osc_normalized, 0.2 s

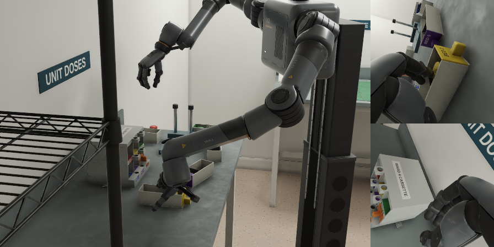R 521 -272 311, 0 -1 -100, 94 34 0, 16, tips 17 30 123, 25 63 124, 6 63 124, -13 41 66. L 552 178 49, 43 -38 -82, 48 87 -15, 96, tips 17 10 123, 29 -105 124, 6 -104 125, -13 -40 67. Base. Camera 764 1594 771, -19 -93 -31, -98 20 0

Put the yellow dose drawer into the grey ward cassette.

[0.000, 0.000, 0.000, 0.000, 0.000, 0.000, 0.66, 0.000, 0.000, 0.000, 0.000, 0.000, 0.000, 0.000, 0.000, 0.000, 0.000, 0.000, 0.000, -0.022, 0.005, 0.000, 0.000, 0.000, 0.000, -1.00, 0.000, 0.000, 0.000, 0.000, 0.000, 0.000, 0.000, 0.000, 0.000, 0.000, 0.000, 0.000, 0.000, 0.000, 0.000]
